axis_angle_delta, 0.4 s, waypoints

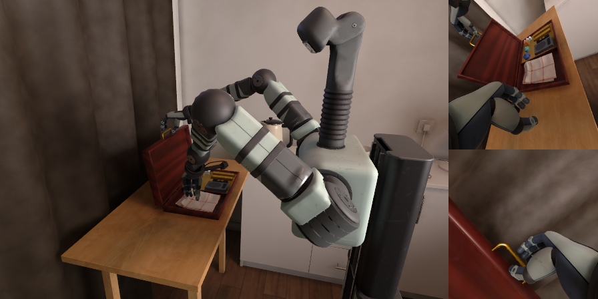R 696 -385 286, 44 0 -90, 90 1 44, 26, tips 12 20 104, 18 59 105, 3 59 106, -11 59 102. L 457 -86 155, -7 7 -100, -64 76 10, 26, tips 12 -20 104, 18 -59 106, 3 -59 105, -11 -59 102. Base. Camera 147 720 637, 24 -91 -34, -97 -25 1

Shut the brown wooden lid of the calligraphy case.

right position: 0.1 0.1 -0.2; rotation: 0.14 -0.97 0.19 0.1; gripper: 1.9; thumb: 0.0 0.5 0.0; index: 0.0 -0.4 0.0; middle: 0.0 -0.6 -0.1; ring: 0.0 -0.5 0.0
left position: 0.0 0.0 0.0; gripper: 2.6; thumb: 0.0 0.0 0.1; index: 0.0 0.0 0.0; middle: 0.0 0.0 0.0; ring: 0.0 0.0 0.0
base: 0.0 0.0 0.0
